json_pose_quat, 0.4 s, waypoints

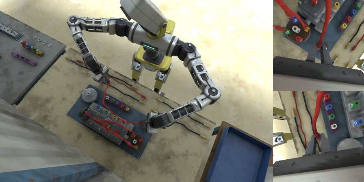R 361 -192 159, 5 39 -92, 99 -12 0, 14. L 529 168 192, 13 -37 -92, -95 -32 0, 14. Base. Camera 716 200 1176, -35 -16 -92, -43 90 1
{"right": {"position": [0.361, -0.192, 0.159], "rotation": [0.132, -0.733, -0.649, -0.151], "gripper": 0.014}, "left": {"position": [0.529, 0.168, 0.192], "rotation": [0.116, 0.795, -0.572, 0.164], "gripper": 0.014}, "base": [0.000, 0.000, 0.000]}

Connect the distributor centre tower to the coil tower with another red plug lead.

{"right": {"position": [0.394, -0.046, 0.163], "rotation": [0.202, -0.718, -0.625, -0.231], "gripper": 0.000}, "left": {"position": [0.579, 0.182, 0.196], "rotation": [0.158, 0.812, -0.496, 0.262], "gripper": 0.000}}
